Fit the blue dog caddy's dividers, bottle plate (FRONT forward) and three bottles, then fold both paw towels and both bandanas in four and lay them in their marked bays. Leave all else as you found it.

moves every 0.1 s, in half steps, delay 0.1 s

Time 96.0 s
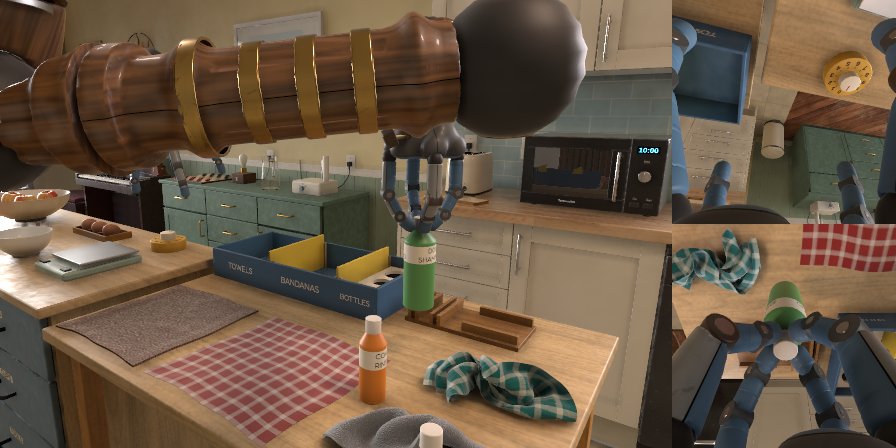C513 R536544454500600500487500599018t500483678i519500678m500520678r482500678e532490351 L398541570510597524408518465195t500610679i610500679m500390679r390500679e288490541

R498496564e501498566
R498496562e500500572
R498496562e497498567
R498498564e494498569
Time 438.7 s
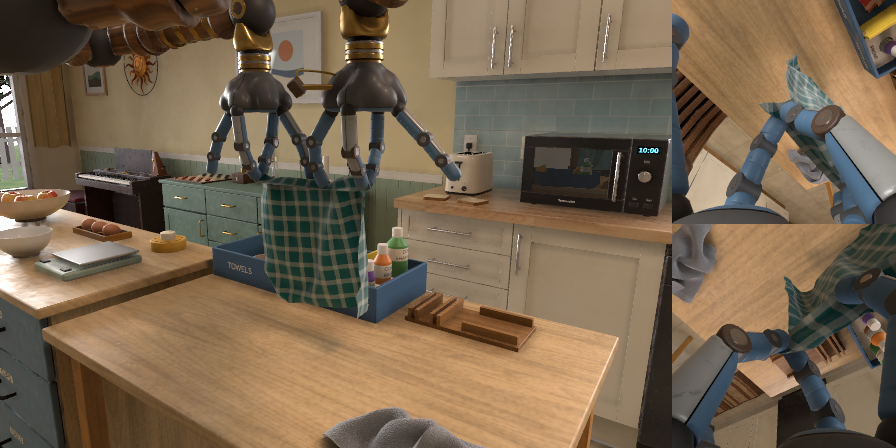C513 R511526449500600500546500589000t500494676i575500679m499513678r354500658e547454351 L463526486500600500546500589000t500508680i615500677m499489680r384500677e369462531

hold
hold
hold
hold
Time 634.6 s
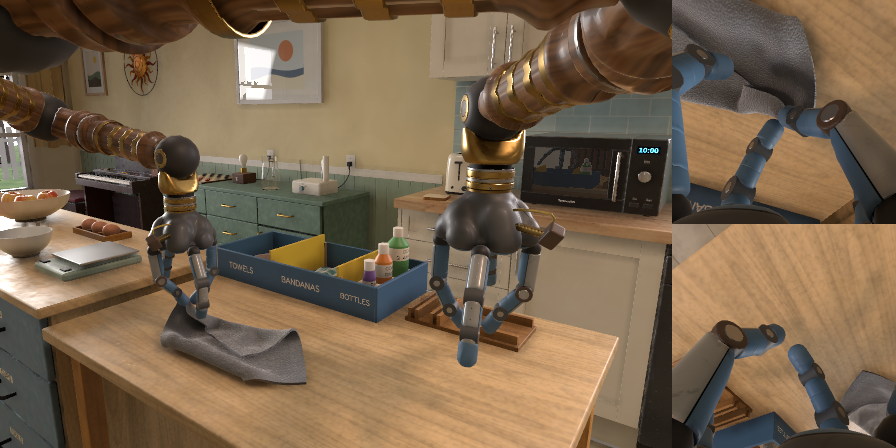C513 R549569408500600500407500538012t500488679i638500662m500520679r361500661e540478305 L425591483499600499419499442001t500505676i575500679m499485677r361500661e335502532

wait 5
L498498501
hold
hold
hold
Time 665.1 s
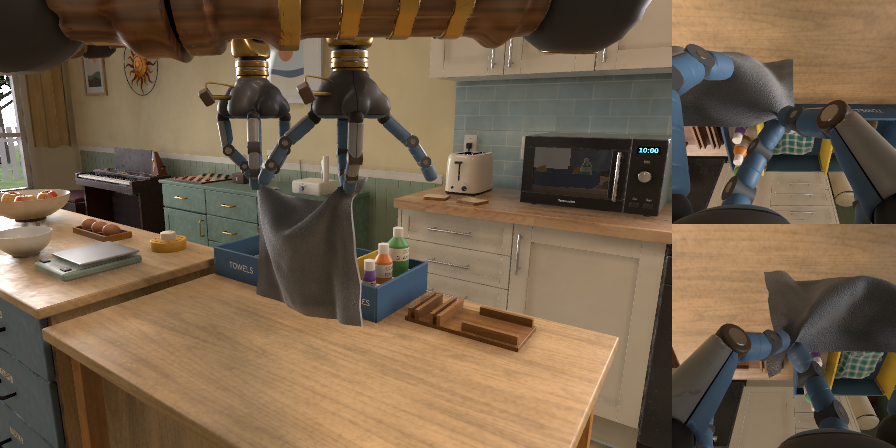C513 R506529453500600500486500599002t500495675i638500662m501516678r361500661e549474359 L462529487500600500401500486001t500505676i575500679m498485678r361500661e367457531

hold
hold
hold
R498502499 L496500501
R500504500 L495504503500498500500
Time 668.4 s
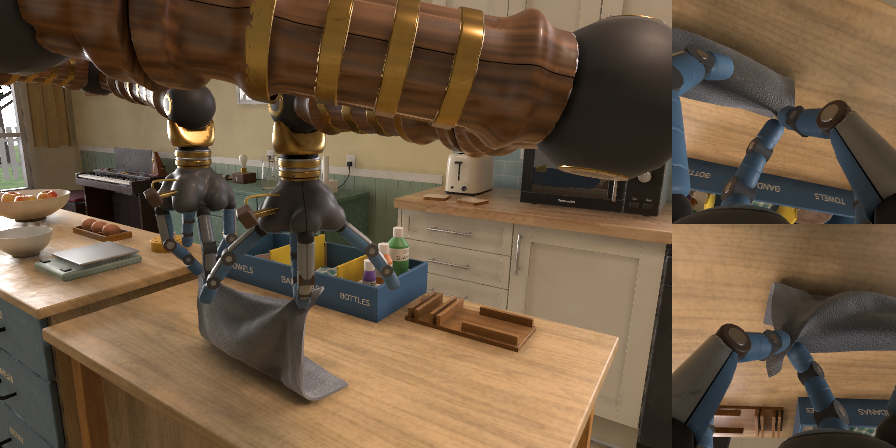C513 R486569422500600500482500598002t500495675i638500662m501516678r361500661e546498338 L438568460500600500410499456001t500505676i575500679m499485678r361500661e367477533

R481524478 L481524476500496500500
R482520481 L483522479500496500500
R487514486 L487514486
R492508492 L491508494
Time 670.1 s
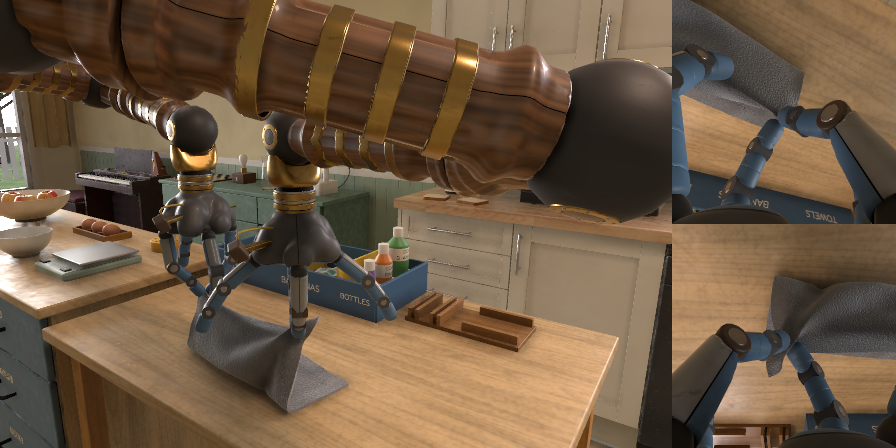C513 R486578422500600500489500599002t500495675i638500662m501516678r361500661e545505336 L440578463500600500414500448001t500505676i575500679m499485678r361500661e367484532

R508514510500506500500 L515514523500496500500
R508516510501506498500 L515516521500494500500
R510516511501506498500 L515516521e502506499
R510516511 L513518520501496498500e505504497
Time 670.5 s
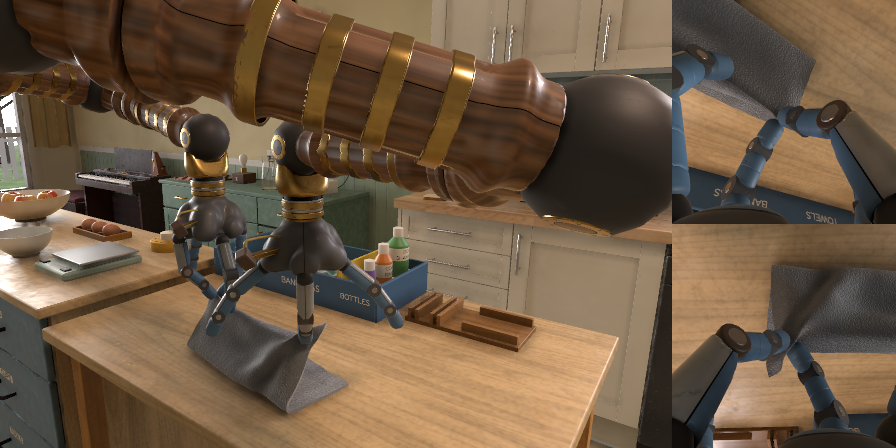C513 R489582424500600500493500600002t500495675i638500662m502516678r361500661e544507337 L444581468500600499416499446001t500505676i575500679m499485678r361500661e367486532

R510516511500504500500 L513518520
R510516511 L513520520500498500500
R509518513502504501500 L512520518500498500500
R509518513 L512520518501496498500
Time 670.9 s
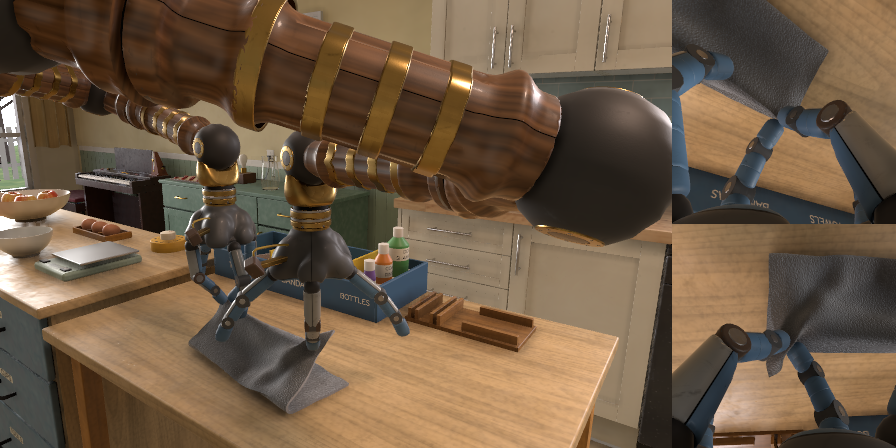C513 R491586427500600500495500600002t500495675i638500662m502516678r361500661e544508337 L448586471500600499417499444001t500505676i575500679m499485678r361500661e367487532

R510518511501504498500e499504510 L512520518
R510516511501504498500 L512518518502498501500
R506514508 L509516515502498501500
R505510505500502500500 L506510510
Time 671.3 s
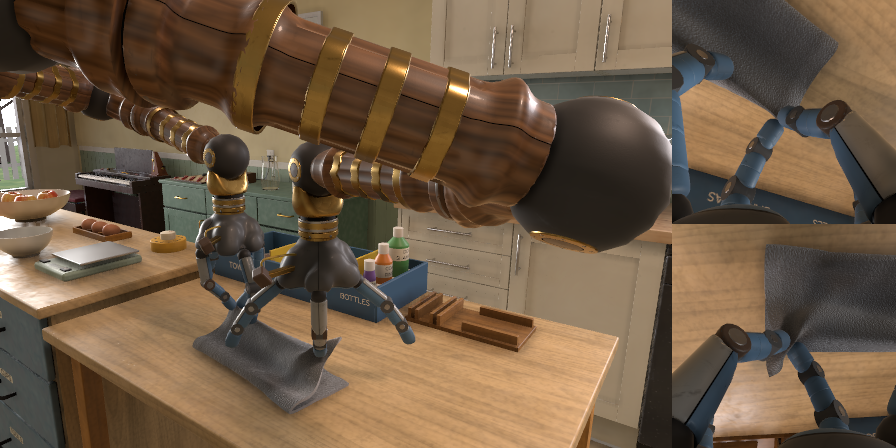C513 R494590429500600500498500600002t500495675i638500662m502516678r361500661e543510338 L451590475499600500418500442001t500505676i575500679m499485678r361500661e368490532

R501504504 L503504505
hold
R498498499
hold
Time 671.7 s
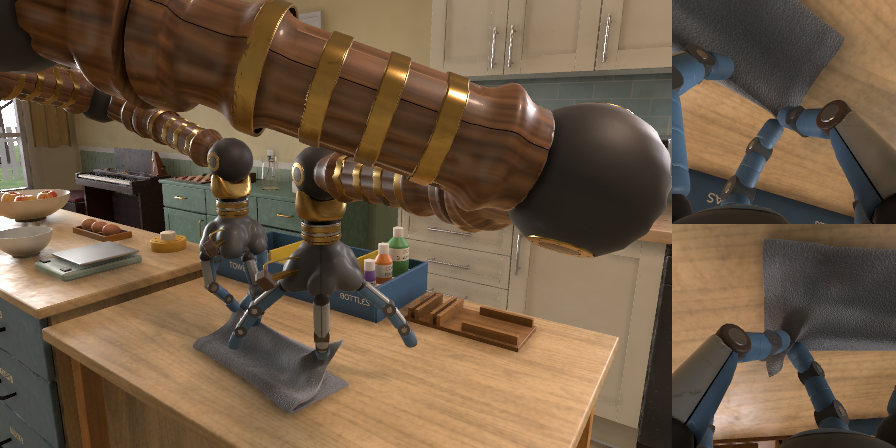C513 R495591430500600500499500600002t500495675i638500662m502516678r361500661e543511338 L452591476500600500419500442001t500505676i575500679m499485678r361500661e369491531

hold
Li512500500
Li515500499
Li516500498
Li516500497
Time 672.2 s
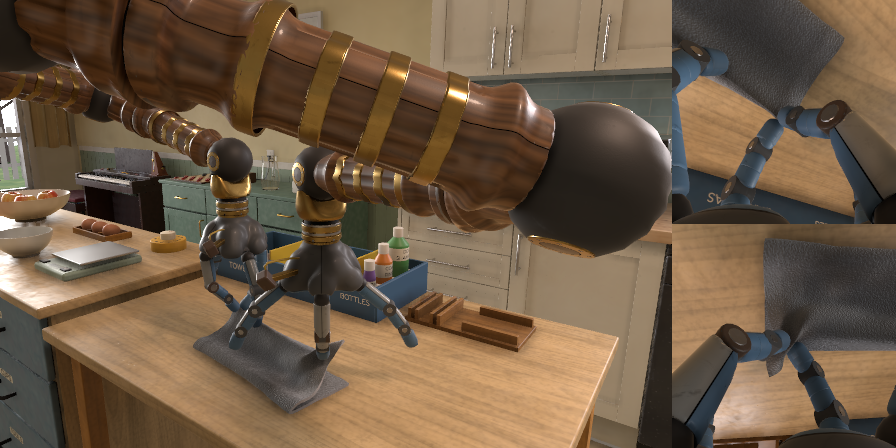C513 R495591430500600500499500600002t500495675i638500662m502516678r361500661e543511338 L452591476500600500419500442001t500505676i583500679m500485678r361500661e368491531

Li516500497
Li516500496
Li516500495
Li516500495
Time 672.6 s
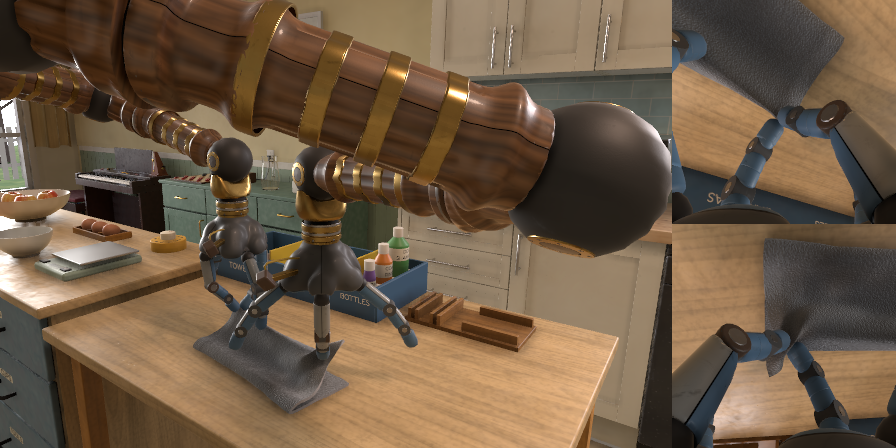C513 R495591430500600500499500600002t500495675i638500662m502516678r361500661e543511338 L452591476500600500419500442001t500505676i604500675m500485678r361500661e368491531

Li515500494
Li513500495
Li510500495
Li508500497
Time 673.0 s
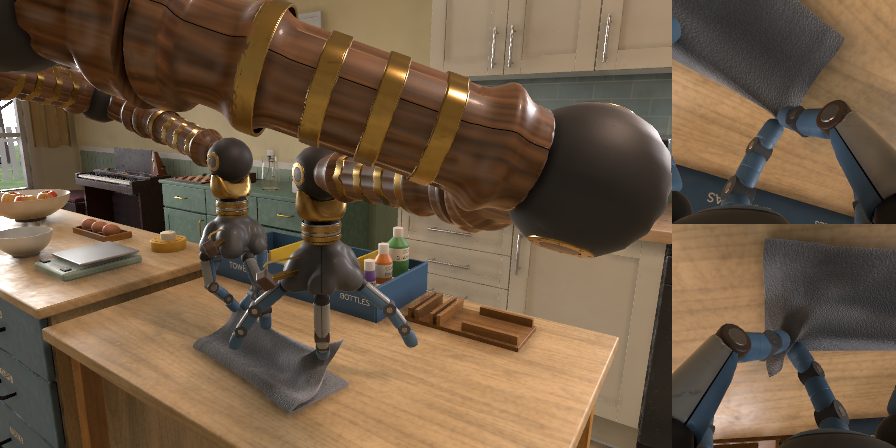C513 R495591430500600500499500600002t500495675i638500662m502516678r361500661e543511338 L452591476500600500419500442001t500505676i622500668m500485678r361500661e368491531

L498500499i506500498
R496500499 L498502499i505500498
R498502499 Li505500498
R498506499 L498506501i505500498
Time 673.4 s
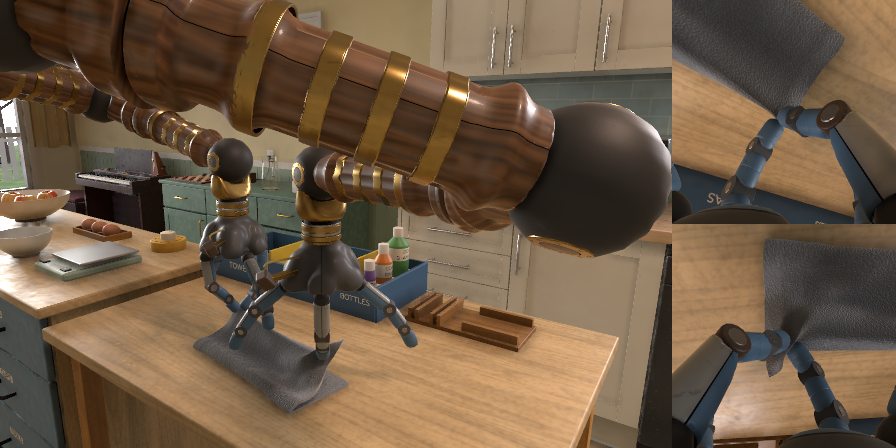C513 R495591430500600500499500600002t500495675i638500662m502516678r361500661e543511338 L452592476500600500419500442001t500505676i629500665m499485678r361500661e369491531

R498510499 L498510501i505500498
R498512501 L498512501i505500498
R500514500 L498514499i505500498
R498514499 L498514499i504500498
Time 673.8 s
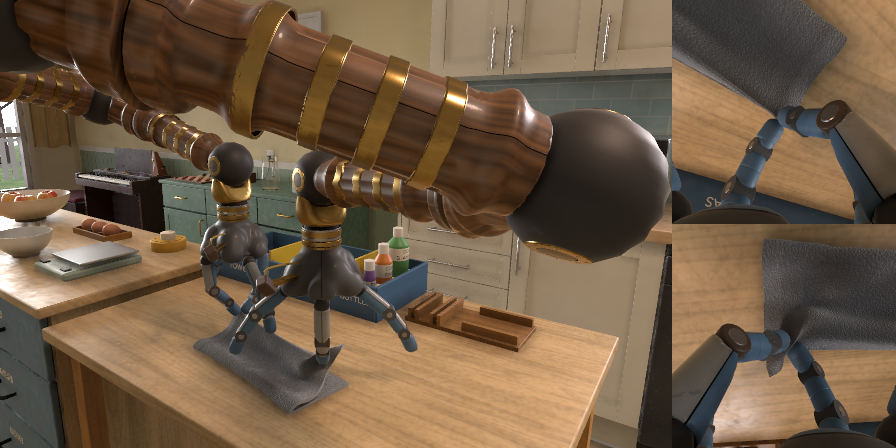C513 R495594430500600500499500600002t500495675i638500662m502516678r361500661e543512338 L452594477500600500419500442001t500505676i636500663m499485678r361500661e369493531

R498514499 L496514499e502506499
R498514499 L496514499e502506499
R497512497 L495514497e500506500
R495512497 L493514494
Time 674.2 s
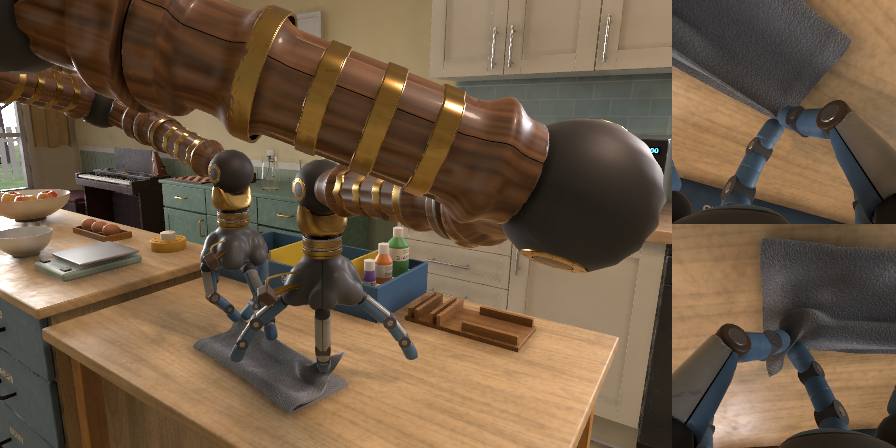C513 R495597430500600500499500600002t500495675i638500662m502516678r361500661e542514338 L452597477500600500419500442001t500505676i639500661m500485678r361500661e369494531

R495512497 L493512494
R497512497 L493512494
R497512497 L493514496
R497512497 L493514496
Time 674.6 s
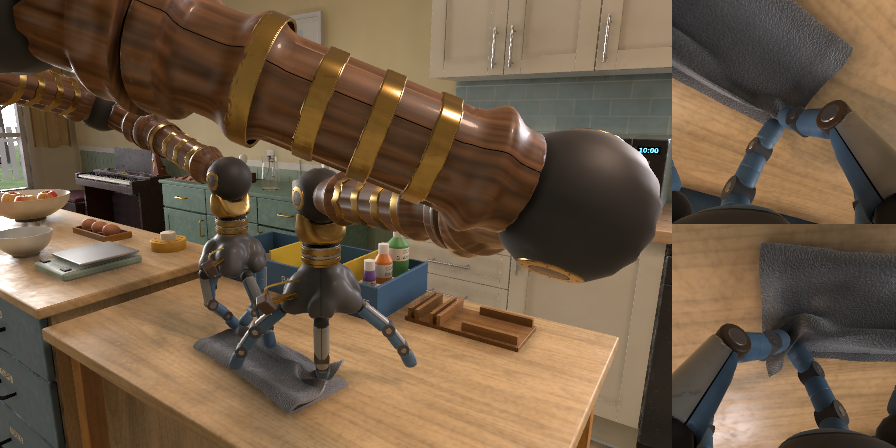C513 R494600429500600500499500600002t500495675i638500662m502516678r361500661e541516338 L451600475500600500419500442000t500505675i639500661m500485678r361500661e369496530

R497510497 L495510497
R497508497 L496506499
L496504499
hold
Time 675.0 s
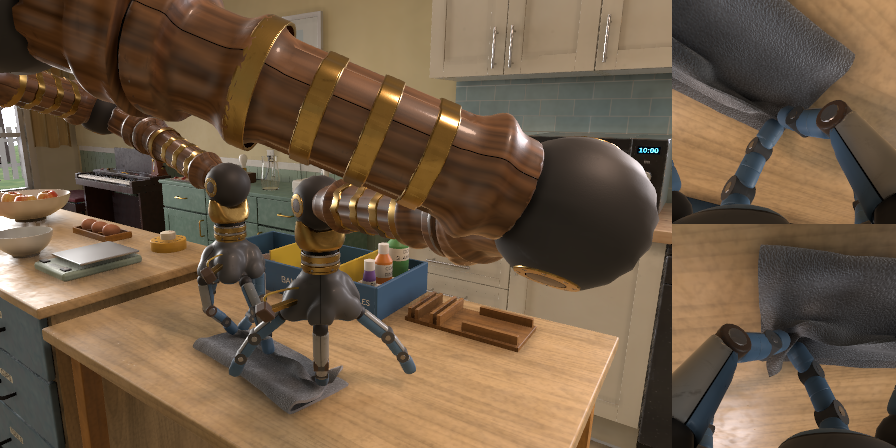C513 R494603429500600501499499600002t500495675i638500662m502517678r361500661e541517337 L450603475500600500419500442000t500505675i639500661m500485677r361500661e369498530

R498500499
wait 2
Rt500495499m498507500
Rt500491500
Rt500491500
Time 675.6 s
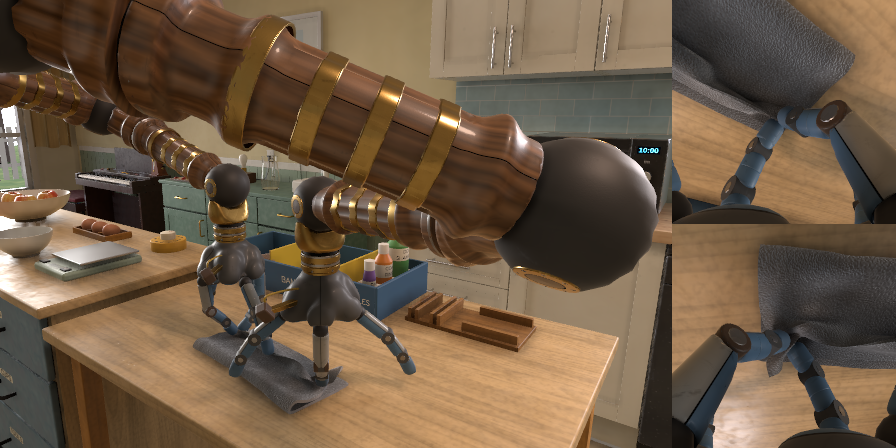C513 R494603429500600501499499600003t500494675i638500662m502517677r361500661e541517337 L450603475500600500419500442000t500505675i639500661m500485677r361500661e369498530

R498500499t500487502m499509502
Rt500485503m499509502
Rt500485504
hold
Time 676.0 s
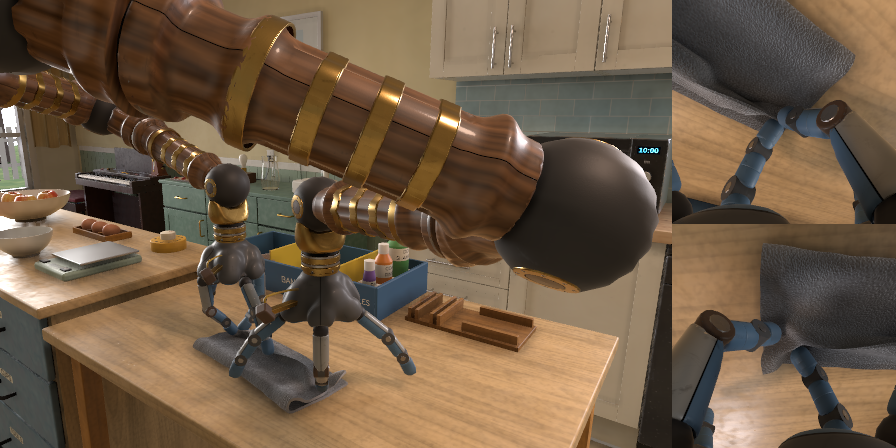C513 R494603429500600500499500600028t500478676i638500662m500525677r361500661e541517337 L450603475500600500419500442000t500505675i639500661m500485678r361500661e369498530

hold
hold
hold
Lt500509500m500493500
hold
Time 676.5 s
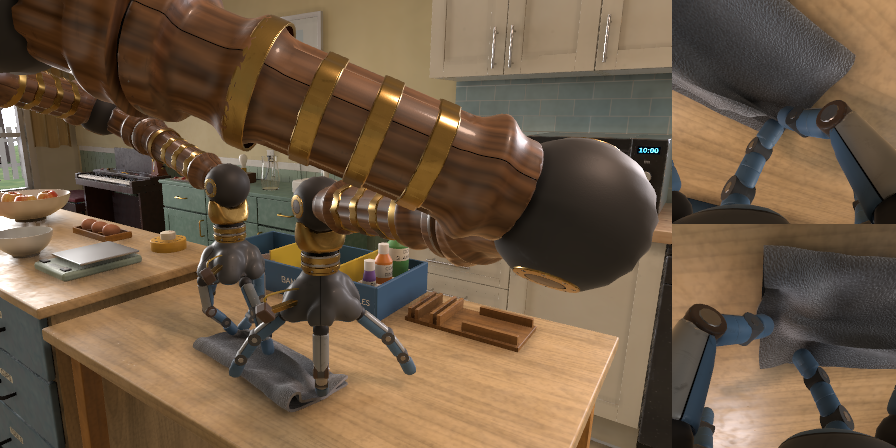C513 R494603429500600500499500600035t500473678i638500662m500527678r361500661e541517337 L450603475500600500419500442000t500505675i639500661m500485678r361500661e369498530

Lt500511501m500492501
Lt500515505m500492503
Lt500512504
hold
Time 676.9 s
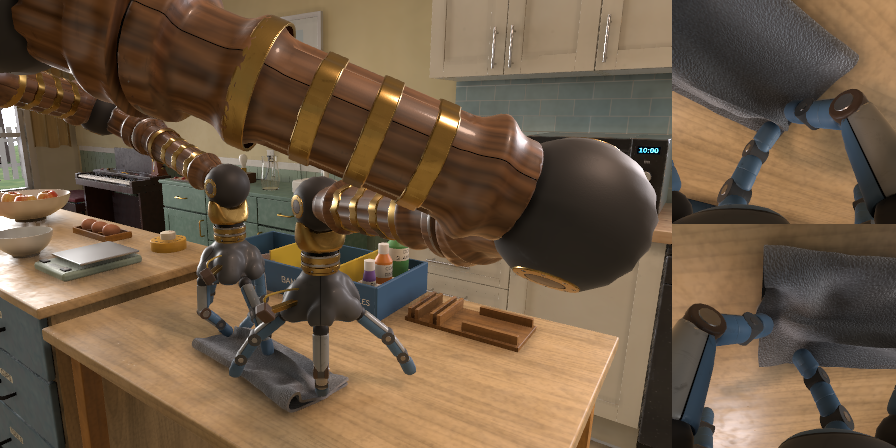C513 R494603429500600500499500600035t500472678i638500662m500527678r361500661e541517337 L450603475500600500419500442020t500519677i639500661m500479677r361500661e369498530

hold
hold
hold
R498496499 L498498499
R498492499 L498494499
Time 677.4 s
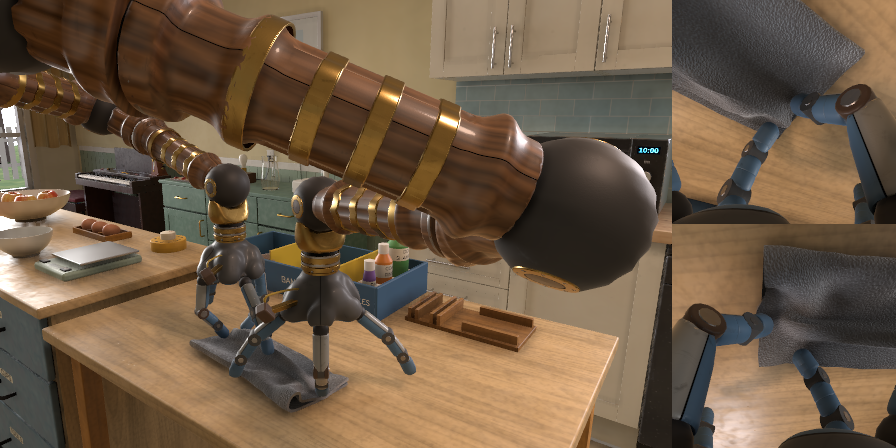C513 R494602429500600500499500600036t500472678i638500662m500527678r361500661e541517337 L450603475500600500419500442025t500523678i639500661m500478678r361500661e369498530

R498486499 L498486499
R498478499 L498478501498498499500
R498470499e506482508 L499470502
R498468499e508478508 L499468502
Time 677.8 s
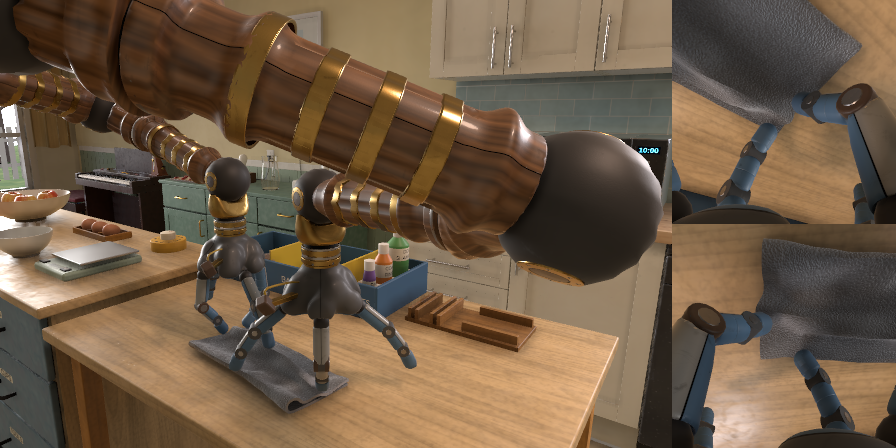C513 R495598429500600500499500600040t500470679i638500662m500529679r361500661e542514337 L450598475500600499419500441030t500525679i639500661m500475679r361500661e368496531

R501468498e507480504 L500468500500502500500
R505468495e505484497 L501468496500506500500
R520464487498502501500 L503466490500516500500
R533462478499504502500 L506466485500526500500e516472500
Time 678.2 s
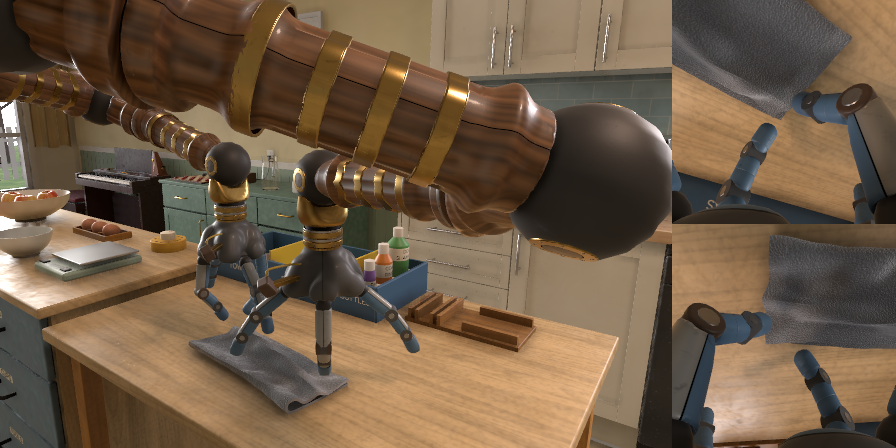C513 R497591428500600500500500600040t500470679i638500662m500529679r361500661e543510335 L451591475500600499416500446030t500525679i639500661m500475679r361500661e369491531

R540462473500504500500 L508466484500530500500e523468498
R543462472 L507468481500532500500
R542462474500502500500 L507468481500532500500
R542462474500504500500 L507470481500532500500
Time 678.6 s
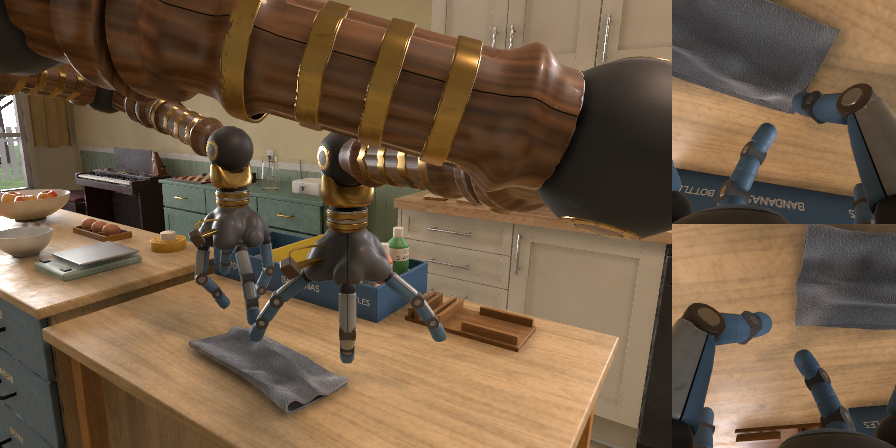C513 R507583422500600500502500600040t500470679i638500662m500529679r361500661e543503325 L453584471500600499405500468030t500525679i639500661m500475679r361500661e373485531

R542464474 L507470483500532500500
R545464472498502499500 L507472483500532500500
R543468472498504499500 L507474481500532500500e520480495
R543472472 L507476481501530498500e520480493
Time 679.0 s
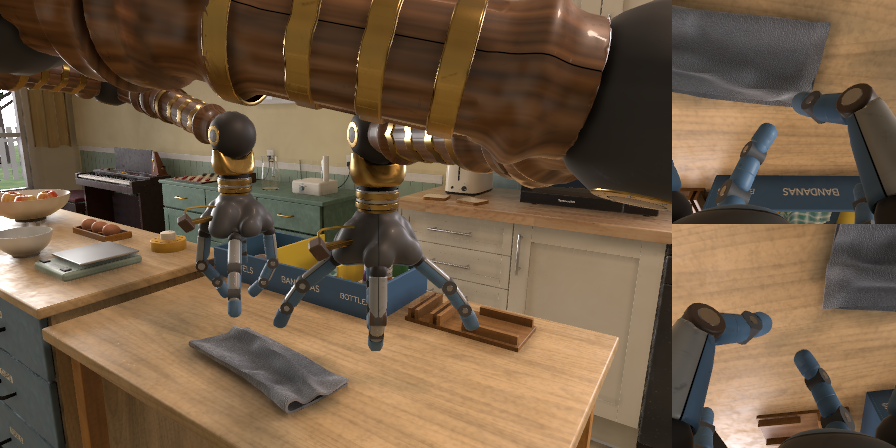C513 R517575416499600500504500600040t500470679i638500662m500529679r361500661e542497315 L456578467500600500400500492030t500525679i639500661m500475679r361500661e377480530

R540474473501504498500 L507478483501530498500e518480494
R538478475501504498500 L505482483500532500500
R538480473500504500500e493482473 L505484483500532500500
R541480471500504500500e491476471 L507482483500532500500
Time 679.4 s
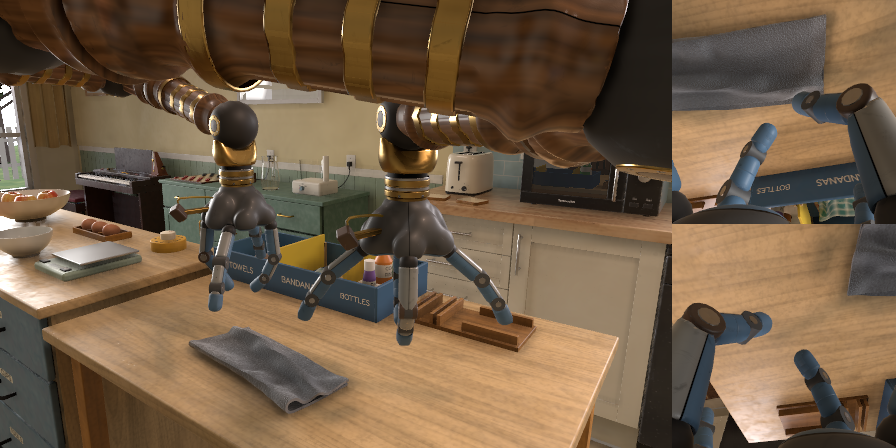C513 R526571410500600500507500600040t500470679i638500662m500529679r361500661e540492307 L458574463500600500401500517030t500525679i639500661m500475679r361500661e381476529

R538482473500504500500 L505486483498532499500
R538482473500506500500 L505486483498530499500
R540480473 L505486483500530500500
R540482473499504498500 L507486483500530500500
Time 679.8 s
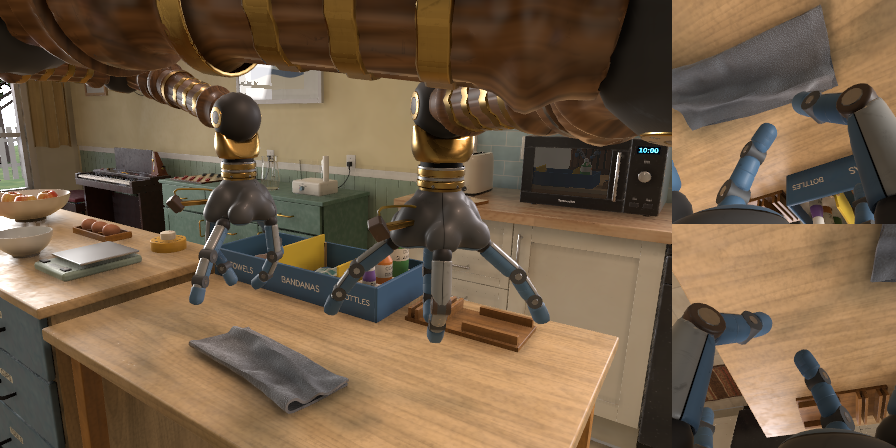C513 R535567404499600500510500599040t500470679i638500662m500529679r361500661e537489300 L459571459500600499408500540030t500525679i639500661m500475679r361500661e384475527

R535484476499504498500 L506488485500528500500e516488494
R528486479500504500500 L503490488500524500500
R519488484 L500492492500518500500
R511492490 L500494494500510500500
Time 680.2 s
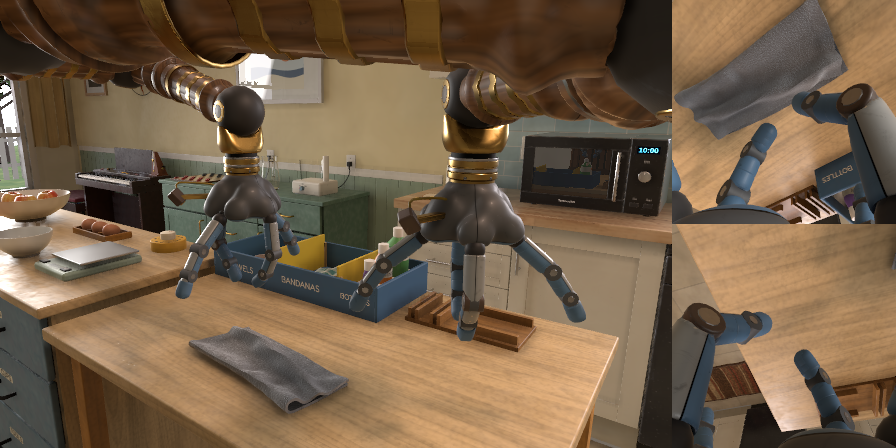C513 R542564400499600500513500599040t500470679i638500662m500529679r361500661e535487296 L461569457500600499417500556030t500525679i639500661m500475679r361500661e387473526

hold
hold
hold
Lt500510499m500493500
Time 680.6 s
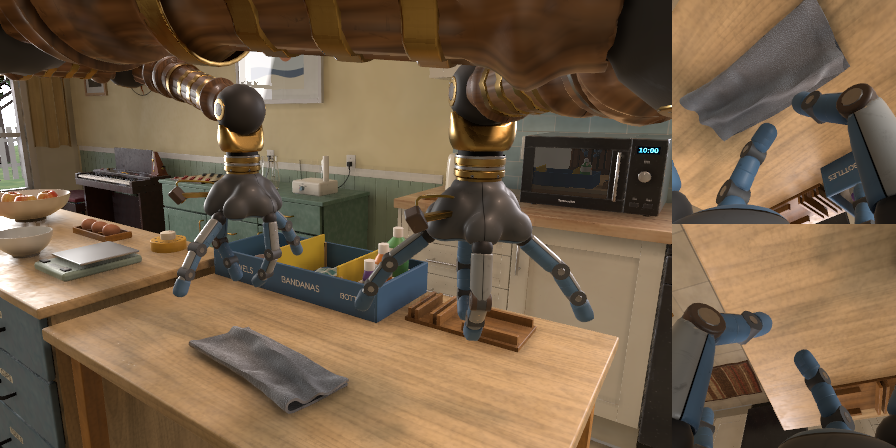C513 R543564399499600500513500599040t500470679i638500662m500529679r361500661e535487295 L461569456500600499418500557030t500525679i639500661m500475679r361500661e387472526

hold
Lt500511499m500493499
Lt500513501m500493499
Lm500493499
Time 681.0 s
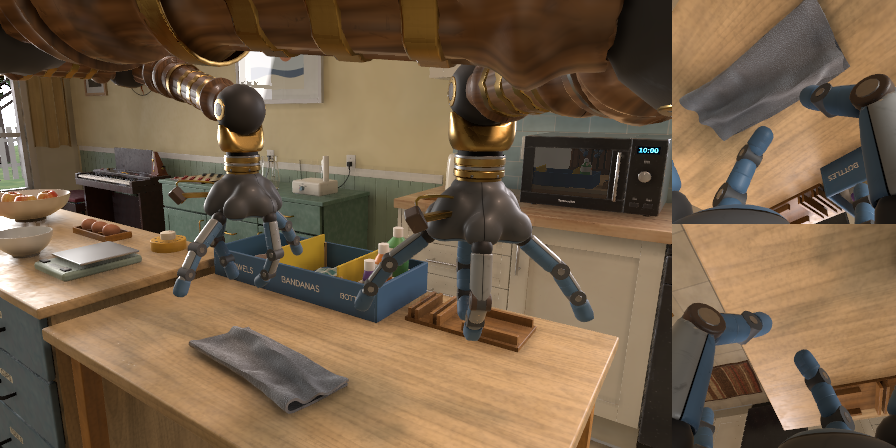C513 R543564399500600500513500599040t500470679i638500662m500529679r361500661e535486295 L461569456500600499418500557051t500538678i639500661m500468678r361500661e387472526

Lm500492500
Lm500490501
hold
hold
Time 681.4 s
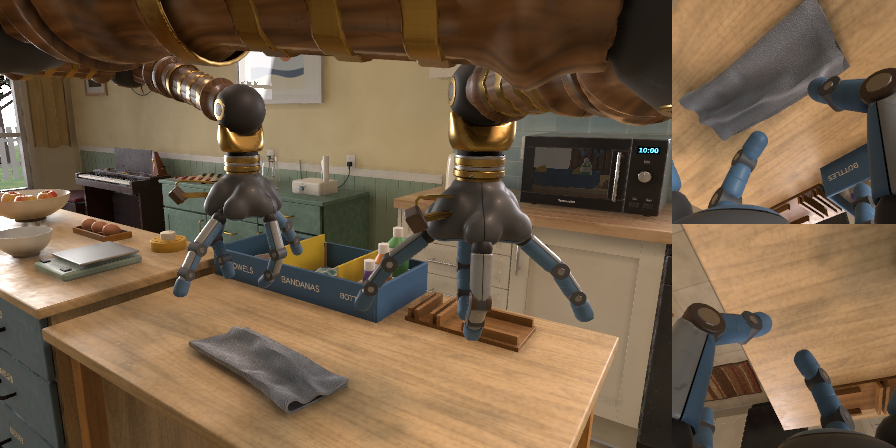C513 R543564399500600500513500599040t500470679i638500662m500529679r361500661e535486295 L461569456500600499418500557068t500545679i639500661m500458679r361500661e387472526

hold
hold
L499504498501502498500
L502512494501504498500
L506524487500506500500
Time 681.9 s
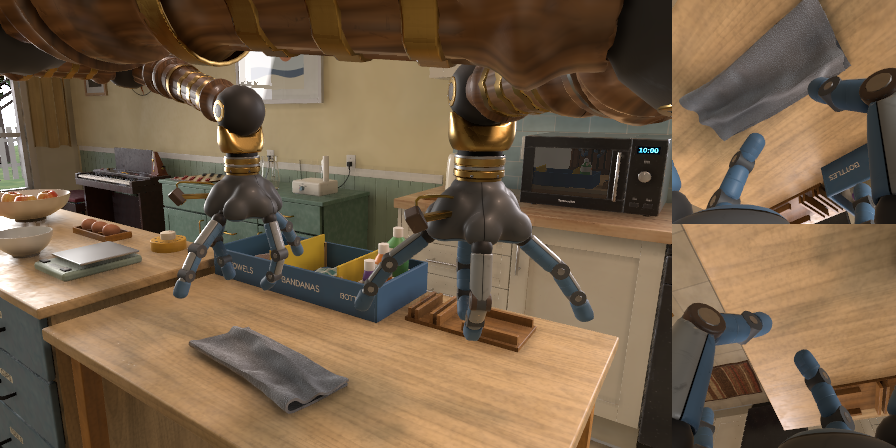C513 R543564399500600500513500599040t500470679i638500662m500529679r361500661e535486295 L461570456500600500419500559069t500545679i639500661m500456679r361500661e388473526

L511536482500508500500
L516546479500510500500
L518550478501512498500e536528481
L518552478501514498500
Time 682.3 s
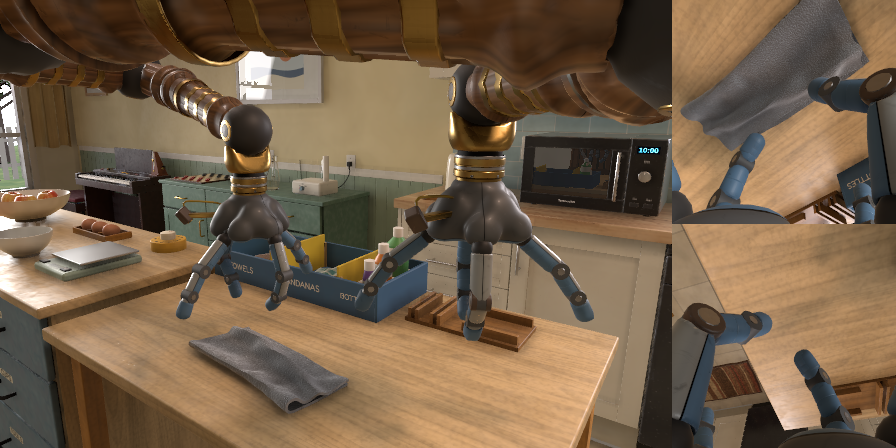C513 R543564399500600500513500599040t500470679i638500662m500529679r361500661e535487295 L465580452500600500424500564069t500545679i639500661m500456679r361500661e395480522

L516550477501514498500
L511544482501508498500
L507538489501504498500
L503534495
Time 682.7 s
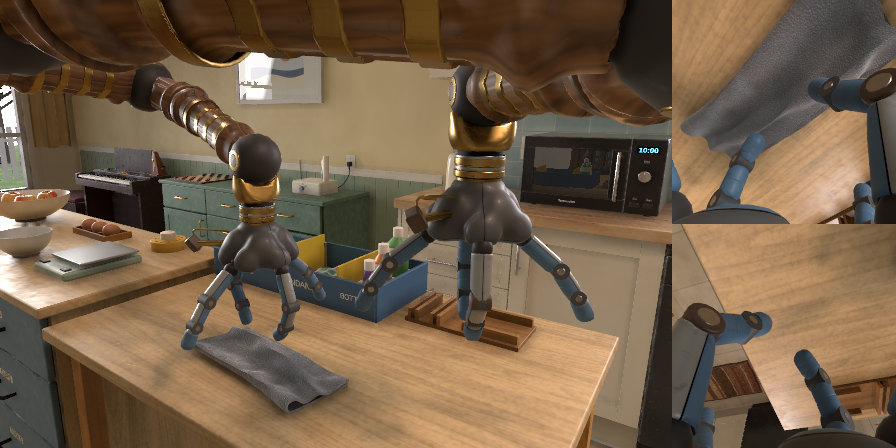C513 R543564399500600500513500599040t500470679i638500662m500529679r361500661e535487295 L469590448500600500428500570069t500545679i639500661m500456679r361500661e400486519

L501530496e511518490
L499528496e511516490
L499528498e508516492
L499524498e506518493
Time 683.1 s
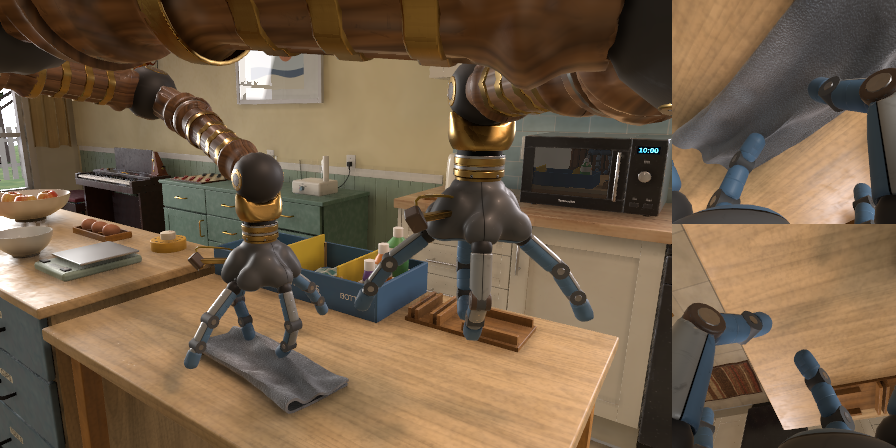C513 R543564399500600500513500599040t500470679i638500662m500529679r361500661e535486295 L469597447500600500428500570069t500545679i639500661m500456679r361500661e401490518

L498518499
L496516499
L498514501
L498512501
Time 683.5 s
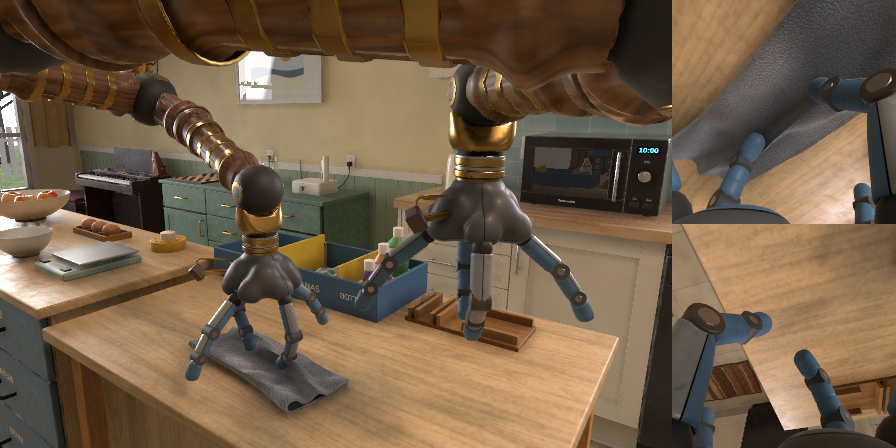C513 R543564399500600500513500599040t500470679i638500662m500529679r361500661e535486295 L469601447501600500429501570069t500545679i639500661m500456679r361500661e401492517

L498510499
L496508499
L496506499
hold
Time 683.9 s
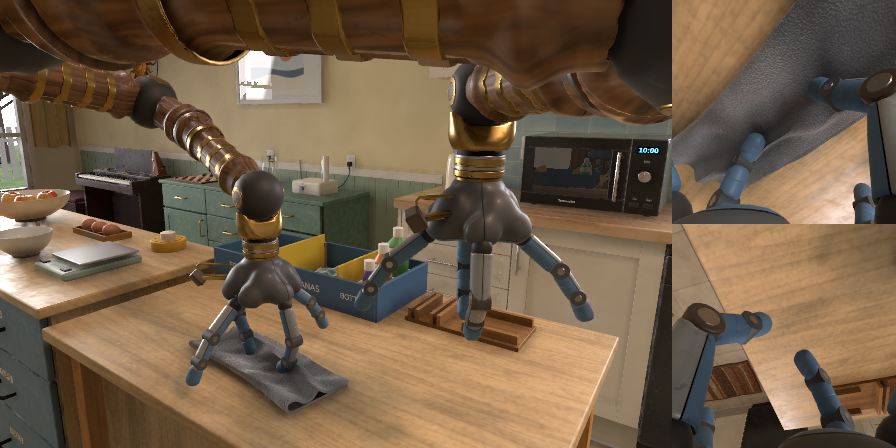C513 R543564399500600500513500599040t500470679i638500662m500529679r361500661e535486295 L469603447501600500429501570069t500545679i639500661m500456678r361500661e401494517

R498498499
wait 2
Lt500488500m500507501
Lt500489502
Lt500488501m500507501
Lt500488500m500507501
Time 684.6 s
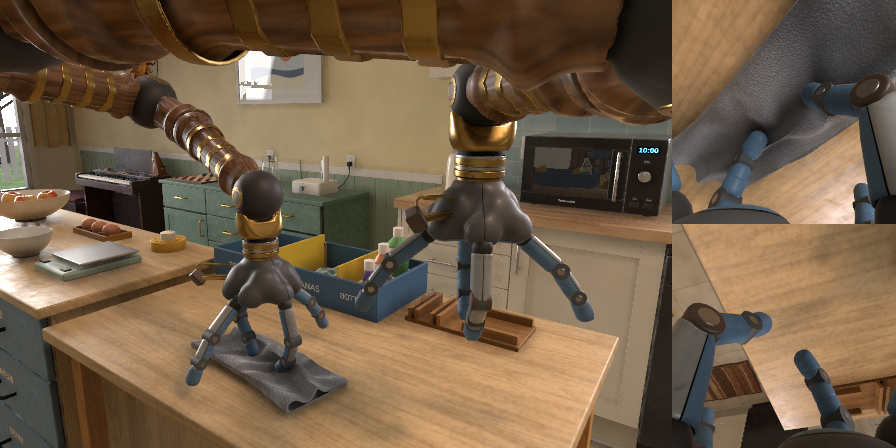C513 R543564399500600500513500599040t500470679i638500662m500529679r361500661e535486295 L469602447501600500428500570054t500535680i639500661m500461680r361500661e401494517

Lt500488500m500507501
Lt500488500m500507501
Lt500486497m500507500
Lt500484495m500509499
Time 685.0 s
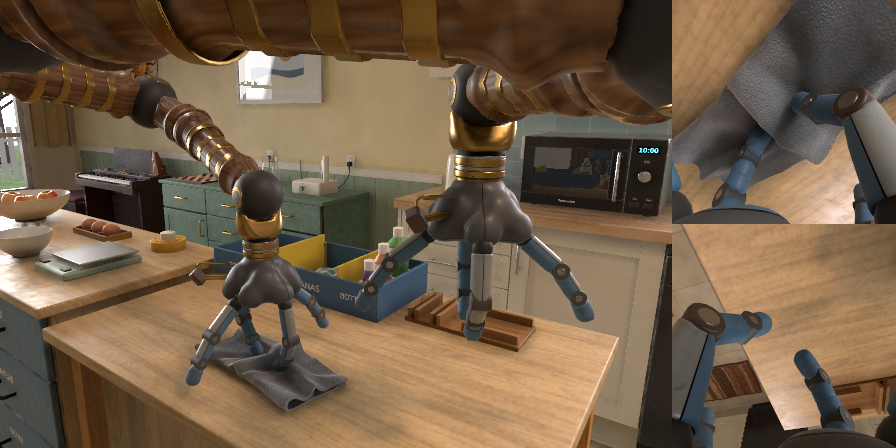C513 R543564399500600500513500599040t500470679i638500662m500529679r361500661e535486295 L469602447501600500428501570036t500522680i639500661m500466681r361500661e401494517

Lt500483493m500510498
Lt500483492m500510498
Lt500486493m500510498
Lm500510497
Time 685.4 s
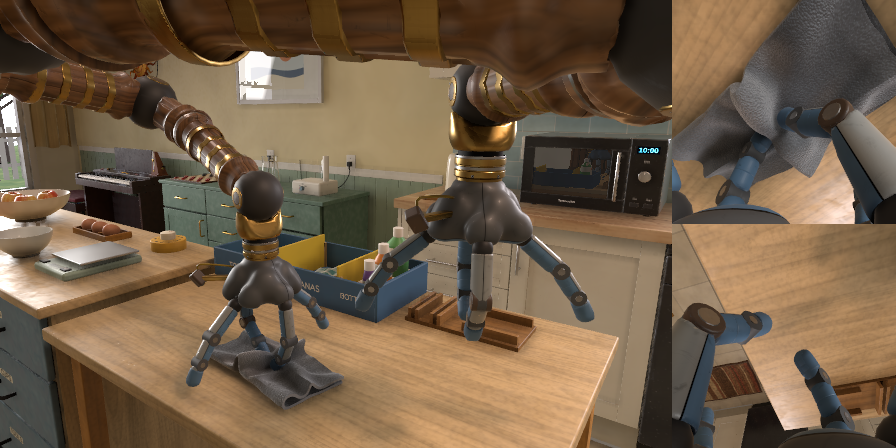C513 R543564399500600500513500599040t500470679i638500662m500529679r361500661e535486295 L470603447501600499428501570007t500501672i639500661m500474680r361500661e401494517

Lm500511496
Lm500512496
hold
Lm500512495
L496500501m500513495
L496494501
L496486501
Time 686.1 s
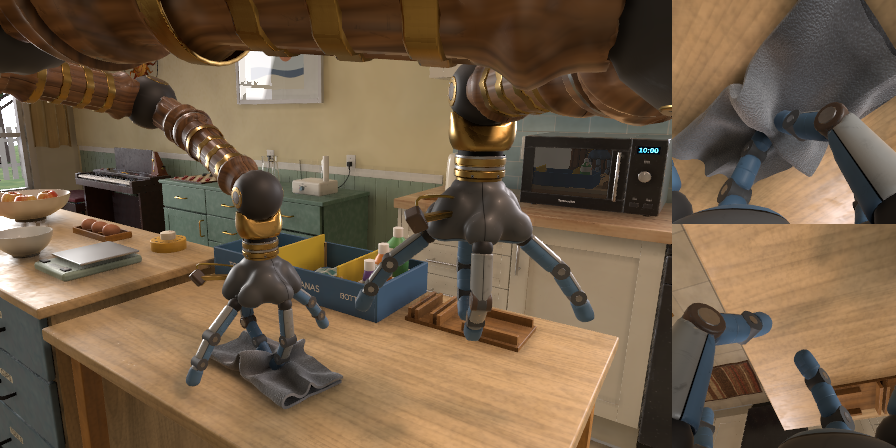C513 R543564399500600500513500599040t500470679i638500662m500529679r361500661e535486295 L470602447501600499428501570005t500500672i639500661m500476680r361500661e401494517

L496478501m500514494
L498470499
L498466499m500514493e506476500
L496466499m500514493
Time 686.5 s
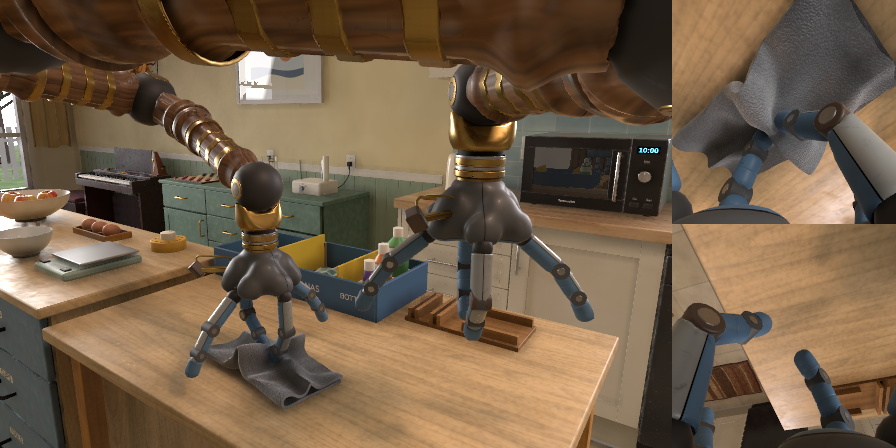C513 R543564399500600500513500599040t500470679i638500662m500529679r361500661e535486295 L469597447501600500428501570004t500501673i639500661m500477680r361500661e401490518

L496466499
L498466499
L498466501
L498468501
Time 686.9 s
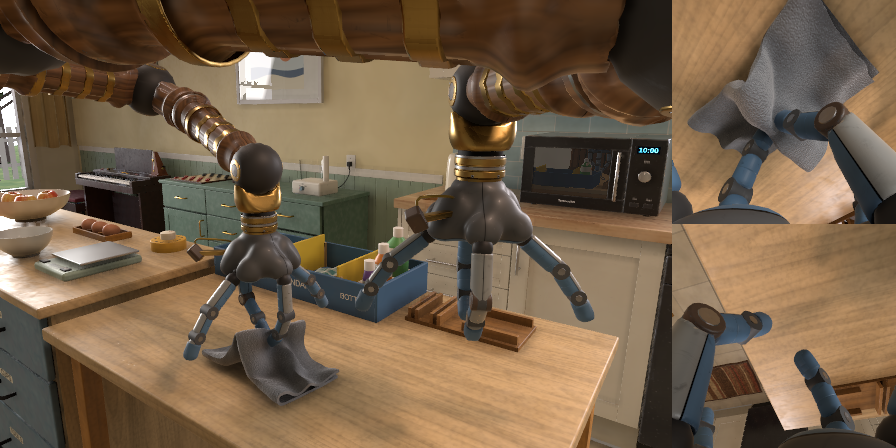C513 R543564399500600500513500599040t500470679i638500662m500529679r361500661e535486295 L469590447501600500428501570003t500501673i639500661m500477680r361500661e400486519

L498466501
L497464505e499474502
L498460508
L497456510500498500500
